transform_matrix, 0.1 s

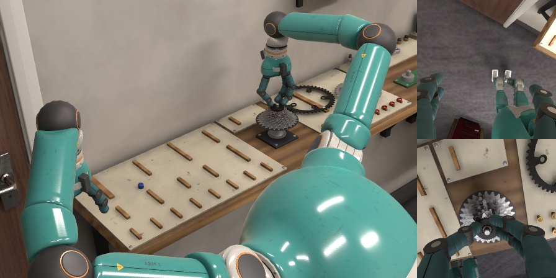R 385 -582 961, 2 0 -100, -57 -82 -1, 16, tips 0 -16 144, 12 12 145, -12 21 146. L 401 251 1104, 0 0 -100, 0 -100 0, 126, tips 0 75 145, 12 -74 147, -12 -74 147. Base. Camera -330 964 1913, 44 -72 -53, -87 -50 -5
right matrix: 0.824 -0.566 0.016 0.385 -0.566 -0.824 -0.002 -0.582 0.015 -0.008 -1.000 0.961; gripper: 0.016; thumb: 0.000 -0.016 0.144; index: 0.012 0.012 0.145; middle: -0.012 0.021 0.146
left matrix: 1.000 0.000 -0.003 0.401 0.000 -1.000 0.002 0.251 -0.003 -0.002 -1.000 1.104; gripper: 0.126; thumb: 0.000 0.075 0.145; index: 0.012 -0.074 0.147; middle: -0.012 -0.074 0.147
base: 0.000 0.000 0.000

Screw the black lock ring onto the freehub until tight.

right matrix: 0.814 -0.581 0.007 0.377 -0.581 -0.814 0.006 -0.577 0.002 -0.009 -1.000 0.965; gripper: 0.029; thumb: 0.000 -0.025 0.145; index: 0.012 0.024 0.147; middle: -0.012 0.023 0.146
left matrix: 1.000 0.000 0.000 0.399 0.000 -1.000 0.000 0.252 0.000 0.000 -1.000 1.105
base: 0.000 0.000 -0.001
